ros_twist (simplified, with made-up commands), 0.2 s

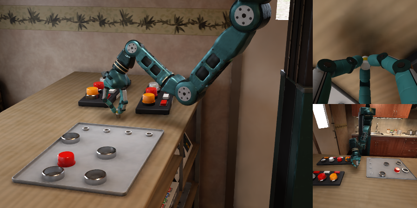R 516 -225 876, 0 0 -100, -99 -14 0, 10, tips 0 -12 151, 12 7 151, -12 7 151. Base. Camera 390 1317 1405, -1 -95 -31, -100 2 -1

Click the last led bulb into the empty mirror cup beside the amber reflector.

twist: {linear: {x: 0.000, y: 0.000, z: 0.000}, angular: {x: 0.00, y: 0.00, z: 0.00}}
gripper: {position: 0.046}
thumb: {thumb_x: 0.000, thumb_y: 0.000, thumb_z: 0.000}
index: {index_x: 0.000, index_y: 0.000, index_z: 0.000}
middle: {middle_x: -0.001, middle_y: 0.003, middle_z: 0.005}
cmd_vel: {linear: {x: 0.000, y: 0.000}, angular: {z: 0.00}}
